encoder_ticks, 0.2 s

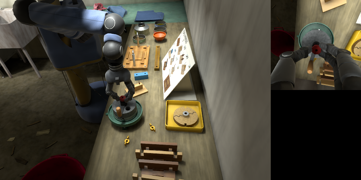R joints 29 131 -45 90 -81 35 76, 263 -961 166, 0 0 -100, 99 -15 0, 19, tips 0 -22 176, 15 19 177, -15 19 177. Torso joints 444. Base. Camera 257 -1622 796, 8 74 -67, 98 -19 -9
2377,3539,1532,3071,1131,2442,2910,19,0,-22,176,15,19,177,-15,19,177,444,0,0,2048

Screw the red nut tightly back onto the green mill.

2381,3534,1538,3066,1118,2438,3172,3,0,-4,168,15,7,172,-15,6,172,444,0,0,2048
